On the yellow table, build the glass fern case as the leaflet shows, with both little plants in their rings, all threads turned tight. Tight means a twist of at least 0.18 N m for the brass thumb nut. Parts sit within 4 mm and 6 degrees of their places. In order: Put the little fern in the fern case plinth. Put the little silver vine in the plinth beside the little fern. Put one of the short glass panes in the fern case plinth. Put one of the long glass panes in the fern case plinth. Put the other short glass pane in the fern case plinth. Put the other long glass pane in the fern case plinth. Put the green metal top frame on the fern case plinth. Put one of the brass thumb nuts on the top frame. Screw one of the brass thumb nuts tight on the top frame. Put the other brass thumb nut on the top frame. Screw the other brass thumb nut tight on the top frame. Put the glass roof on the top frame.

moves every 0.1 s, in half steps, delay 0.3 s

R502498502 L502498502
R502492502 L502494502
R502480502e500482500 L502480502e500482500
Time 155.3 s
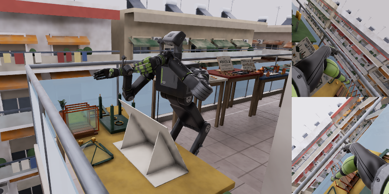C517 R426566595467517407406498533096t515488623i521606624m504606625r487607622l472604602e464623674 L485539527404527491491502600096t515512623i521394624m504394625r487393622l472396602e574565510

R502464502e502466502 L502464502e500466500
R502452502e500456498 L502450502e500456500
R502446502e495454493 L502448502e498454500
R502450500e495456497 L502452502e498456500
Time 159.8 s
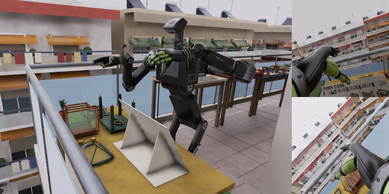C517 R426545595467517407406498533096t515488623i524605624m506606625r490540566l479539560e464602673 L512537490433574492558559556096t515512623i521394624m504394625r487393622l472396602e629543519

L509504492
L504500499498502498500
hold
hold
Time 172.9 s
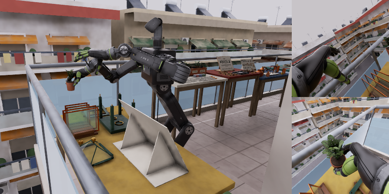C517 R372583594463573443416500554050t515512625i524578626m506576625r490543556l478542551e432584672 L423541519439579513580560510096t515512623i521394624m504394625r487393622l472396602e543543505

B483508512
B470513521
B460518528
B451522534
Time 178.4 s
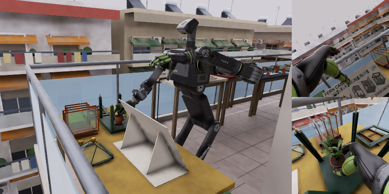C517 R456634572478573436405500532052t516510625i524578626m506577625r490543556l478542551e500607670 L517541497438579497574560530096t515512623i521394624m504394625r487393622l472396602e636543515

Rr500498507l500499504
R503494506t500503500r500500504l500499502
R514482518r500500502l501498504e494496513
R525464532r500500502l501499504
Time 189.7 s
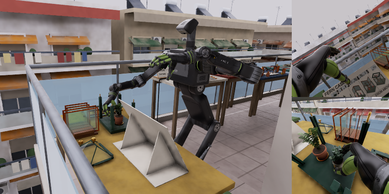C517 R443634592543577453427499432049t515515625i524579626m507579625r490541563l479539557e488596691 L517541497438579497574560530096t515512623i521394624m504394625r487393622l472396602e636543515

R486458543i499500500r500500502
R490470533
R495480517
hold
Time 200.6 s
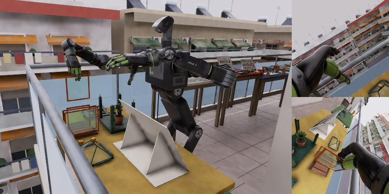C517 R396564560500600499553500415000t515542624i523554625m506554625r490542556l478542551e423549630 L472541466438579497574560530096t515512623i521394624m504394625r487393622l472396602e591542485

R600470501e496496521
R602478502500502498500
R604486502
R604496502
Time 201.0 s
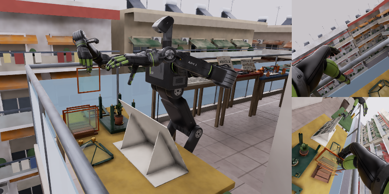C517 R412553559499600500552501415000t515542624i523554625m506554625r490542556l478542551e422548633 L472541466438579497574560530096t515512623i521394624m504394625r487393622l472396602e591542485

R602504501
R602510501
R598520501502498500500
R592530502
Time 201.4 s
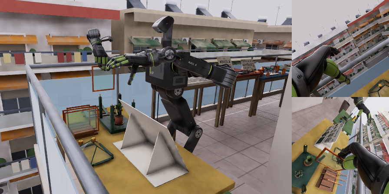C517 R438550559499600500551500414000t515542624i523554625m506554625r490542556l478542551e422550634 L472541467438579497574560530096t515512623i521394624m504394625r487393622l472396602e591542485

R570534503500498498500
R545530503
R521518504
hold
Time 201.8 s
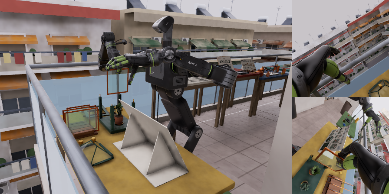C517 R459554558499600501552501415000t515542624i523554625m506554625r490542556l478542551e423553630 L472541466438579497574560530096t515512623i521394624m504394625r487393622l472396602e591542485

R501498504
hold
R500500502500498500500
R502512500499498504500
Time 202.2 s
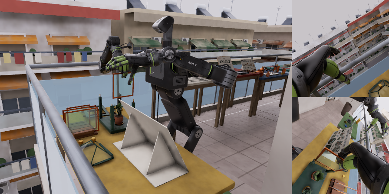C517 R465559558500600500553500415000t515542624i523554625m506554625r490542556l478542551e424557630 L472541467438579497574560530096t515512623i521394624m504394625r487393622l472396602e591542485

R502528498495498507500
R502534500t505540475i495478488
R500532502
R504524499
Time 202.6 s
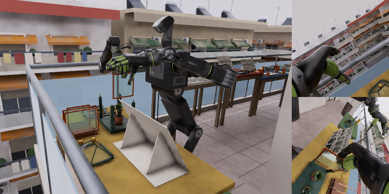C517 R465560558499600500553501415000t515542624i523554625m506554625r490542556l478542551e424557630 L472541466438579497574560530096t515512623i521394624m504394625r487393622l472396602e591542485

R507510495
R505502495
R502498500
hold
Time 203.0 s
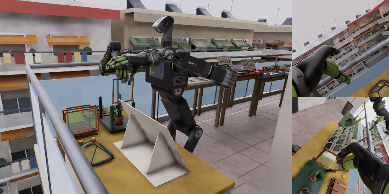C517 R466568557497600499554500416000t515542624i524553625m506554625r490542556l478542551e425562631 L472541467438579497574560530096t515512623i521394624m504394625r487393622l472396602e591542485

hold
hold
hold
hold
hold
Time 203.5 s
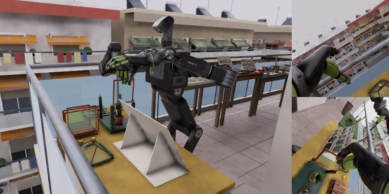C517 R466568556497600499554500416000t515542624i524553625m506554625r490542556l478542551e425562631 L472541466438579497574560530096t515512623i521394624m504394625r487393622l472396602e591542485

hold
R500498502
hold
R501498504
hold
hold
R503496504498502502500
R503494504498504502500
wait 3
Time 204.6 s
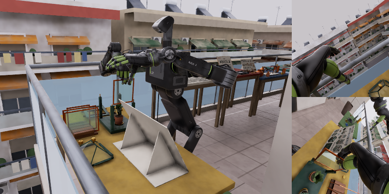C517 R466568556496600498553500415000t515542624i524553625m506554625r490542556l478542551e425562631 L472541466438579497574560530096t515512623i521394624m504394625r487393622l472396602e591542485

hold
hold
R502498502500502500500
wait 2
R501498504
hold
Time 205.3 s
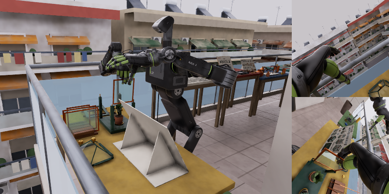C517 R466568556496600498552500414000t515542624i524553625m506554625r490542556l478542551e425562631 L472541466438579497574560530096t515512623i521394624m504394625r487393622l472396602e591542485

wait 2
R500498502498502500500
hold
R500500502500502500500
R501502504
R501502504
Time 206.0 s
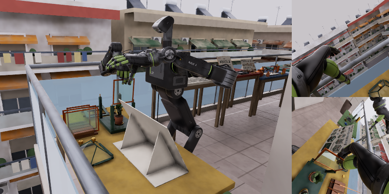C517 R467568556496600498551500414000t515542624i524553625m506554625r490542556l478542551e425562631 L472541466438579497574560530096t515512623i521394624m504394625r487393622l472396602e591542485

R503502504
R503502504498500502500
R503502506
R501502504502500498500
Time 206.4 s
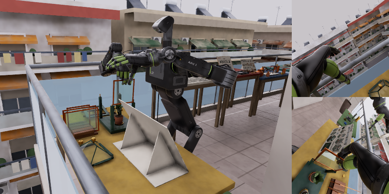C517 R466569556496600498550500414000t515542624i524553625m506554625r490542556l478542551e425563631 L472541466438579497574560530096t515512623i521394624m504394625r487393622l472396602e591542485

R496502501
R494500499501500496500
R496500499501500496500
R498500500502500498500
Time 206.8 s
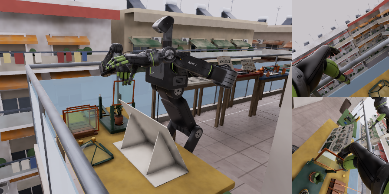C517 R467570556495600497550500414000t515542624i524553625m506554625r490542556l478542551e425563631 L472541466438579497574560530096t515512623i521394624m504394625r487393622l472396602e591542485

hold
hold
hold
R501518504
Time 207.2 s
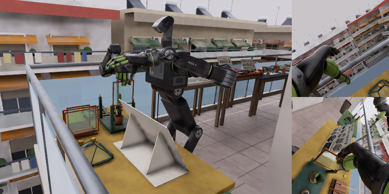C517 R466571555498600499550500414000t515542624i524553625m506554625r490542556l478542551e425564631 L472541466438579497574560530096t515512623i521394624m504394625r487393622l472396602e591542485

R499542506498500498500
R498560509496500499500t505539476i494477488
R496568509496500499500
R497574507495500497500
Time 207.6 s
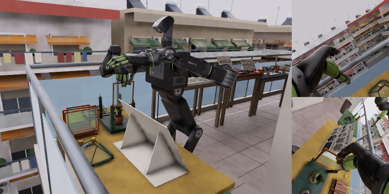C517 R466573555498600499550500414000t515542624i524553625m506554625r490542556l478542551e426565632 L472541466438579497574560530096t515512623i521394624m504394625r487393622l472396602e591542485

R499574504
R501574504496500499500
R499572504496500499500
R499564504
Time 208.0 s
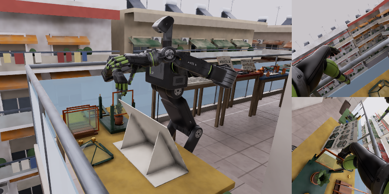C517 R465589557500600496550497414000t514542624i523553625m506553625r490542556l478542551e428575640 L472541467438579497574560530096t515512623i521394624m504394625r487393622l472396602e591542485

R499554504498500498500
R499538504
R501526504
R500510502
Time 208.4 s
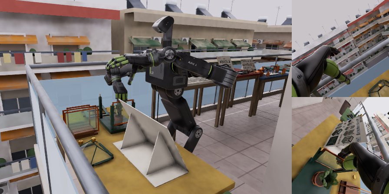C517 R465605557501600494551495414000t514542624i523553625m506554625r490542556l478542551e432584647 L472541466438579497574560530096t515512623i521394624m504394625r487393622l472396602e591542485

hold
hold
hold
Rt502522491i498488495m499489494
Rt499500500i500499500m500499500
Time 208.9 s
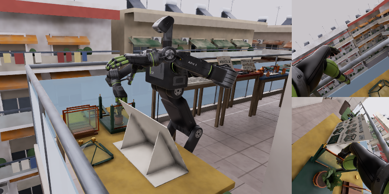C517 R465610557501600494551494414000t514542624i523553625m506554625r490542556l478542551e434586649 L472541467438579497574560530096t515512623i521394624m504394625r487393622l472396602e591542485

Rt500498500i500502500m500502500
R501502504t500496500i500504500m501504500
Rt500490499i501510499m500510499r500499502l500499501
Rt501489500i500511500m500511500r500497503l500498504
Rt501493500i500506500m500506500r500498506l500499503
Rm500501500r500499504l501499505
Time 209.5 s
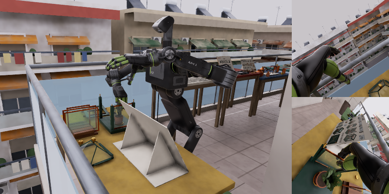C517 R465610557501600494550494414002t514539624i524555625m506556625r490542556l478542551e434586649 L472541466438579497574560530096t515512623i521394624m504394625r487393622l472396602e591542485

R500484502r500500503l501499504
R500460502t500501500m500499500r500500502l501499504
R494434499r500500502
R480416494500498500500r500500502l500500502
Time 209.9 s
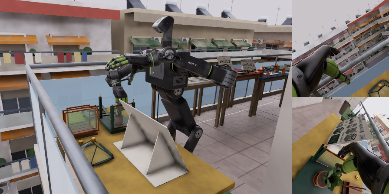C517 R465610557501600494550494414020t515529624i524564625m506565625r490540560l478540554e434587649 L472541467438579497574560530096t515512623i521394624m504394625r487393622l472396602e591542485

R458420486502498500500r500500502
R434436476502498502500r500500502
R417454469502498502500
R408468467502498500500
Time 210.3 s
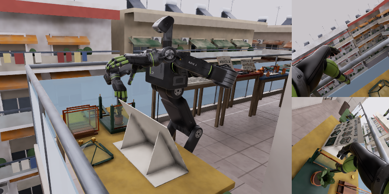C517 R462598557501600494551494414018t515530624i524563625m506564625r490540564l479539559e430581645 L472541467438579497574560530096t515512623i521394624m504394625r487393622l472396602e591542485

R408482467502498500500
R406490465502498502500
R405498463
R406508465500500502500
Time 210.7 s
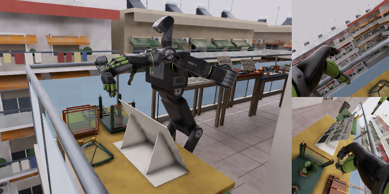C517 R445587550501600496552496415018t515530624i524563625m506564625r490540566l479539560e427572638 L472541466438579497574560530096t515512623i521394624m504394625r487393622l472396602e591542485

R408520467500498502500
R410532467503498504500
R427538471
R449538481
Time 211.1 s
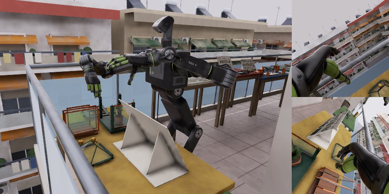C517 R424587542501600498553498415018t515530624i524563625m506564625r490540566l479539560e427565629 L472541466438579497574560530096t515512623i521394624m504394625r487393622l472396602e591542485

R470530492500500502500
hold
hold
hold
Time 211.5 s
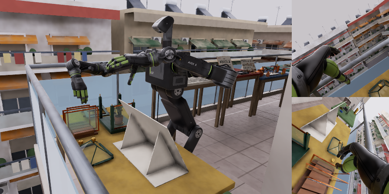C517 R408595535501600500554499416018t515530624i524563625m506564625r490540566l479539560e429560617 L472541466438579497574560530096t515512623i521394624m504394625r487393622l472396602e591542485

hold
R499522504500500502500
R497546507
R499552506
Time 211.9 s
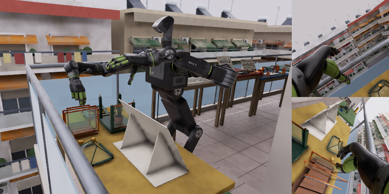C517 R407597535500600500554500416018t515530624i524563625m506564625r490540566l479539560e430560615 L472541467438579497574560530096t515512623i521394624m504394625r487393622l472396602e591542485

R501544504
R503540504
R501534504
R501520504
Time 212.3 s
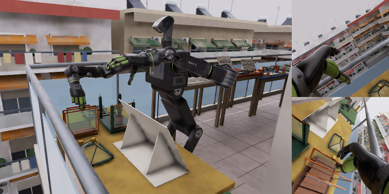C517 R406604536500600501554501416018t515530624i524563625m506564625r490540566l479539560e431563615 L472541466438579497574560530096t515512623i521394624m504394625r487393622l472396602e591542485

hold
hold
hold
hold
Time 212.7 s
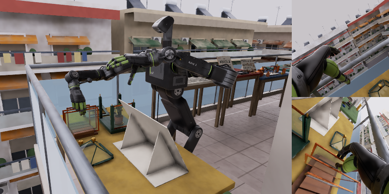C517 R406612536500600500554501416018t515530624i524563625m506564625r490540566l479539560e432566615 L472541466438579497574560530096t515512623i521394624m504394625r487393622l472396602e591542485

Rt500504500i500496500m500496500
hold
Rt500504500i500496500m500496500
Rt500504500i500495500m500496500
Rt500504500m500496500
Rt500504500i500495500m500496500
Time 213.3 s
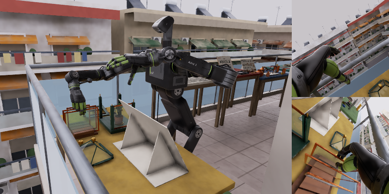C517 R406612536500600500554501416013t515533624i524561625m506561625r490540566l479539560e432566615 L472541466438579497574560530096t515512623i521394624m504394625r487393622l472396602e591542485

Rt500504500i500495500m500496500
Rt500504500i500495500m500496500
Ri499500500m500495500
Rt500508497i498496498m500497498
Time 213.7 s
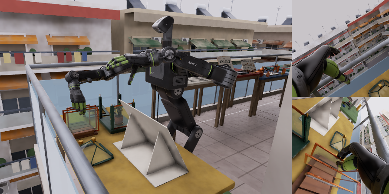C517 R406612536500600500554501416003t515538624i524555625m506556625r490540566l479539560e432566615 L472541466438579497574560530096t515512623i521394624m504394625r487393622l472396602e591542485

Rt503525489i497488495m499490494r500501498l500500498
Rt505539477i495480490m499483488r500500497l501500497
Rt506541474i495478488m499481487
R502498502m499481488r500500497l501501497
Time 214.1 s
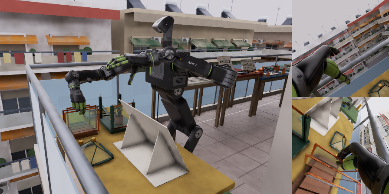C517 R406612536500600500555501416000t515539625i523554625m506554625r490540566l479539560e432566615 L472541466438579497574560530096t515512623i521394624m504394625r487393622l472396602e591542485

Rr500500497
Ri495478488l500500498
Rr500500497l500500498
R501484504
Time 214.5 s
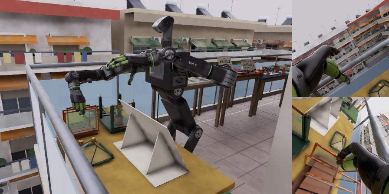C517 R406612536500600500554500416000t515541624i523553625m506553624r490540563l479539557e432566615 L472541466438579497574560530096t515512623i521394624m504394625r487393622l472396602e591542485

R501460504t506539475r500501497l500501498
R501428504e487464505
R503402504
R501388506r499501499l500501498
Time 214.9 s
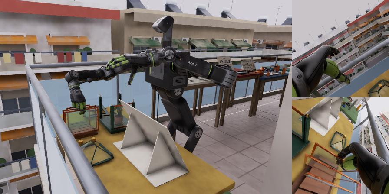C517 R406611536500600500555500416000t515542623i523553625m507553624r490540559l479540554e432566615 L472541466438579497574560530096t515512623i521394624m504394625r487393622l472396602e591542485

R503386504
R503386504500504500500
R503386506500512500500i495478489r500501499
R504388511500522500500
